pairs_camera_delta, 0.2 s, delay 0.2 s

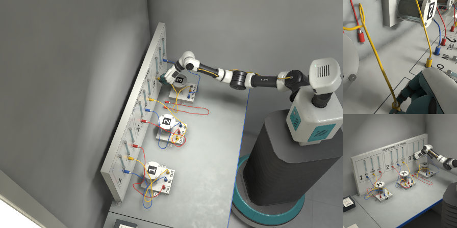R -62 -214 1994, -75 -1 66, -23 94 -25, 1, tips 17 37 124, 16 60 126, 6 45 63, -10 43 55, -22 42 51. Base. Camera 1762, -1 -53 -85

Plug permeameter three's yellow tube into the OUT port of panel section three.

position x=-7 y=-5 z=+0 rotation rx=+0.1 ry=-0.2 rz=+0.4 grip=-1 thumb thumb_x=+2 thumb_y=+29 thumb_z=-13 index index_x=+6 index_y=-29 index_z=-14 middle middle_x=+0 middle_y=+0 middle_z=+0 ring ring_x=+0 ring_y=+0 ring_z=+0 little little_x=+1 little_y=-1 little_z=+1 | base forward=+0 left=+0 turn_left=+0.0
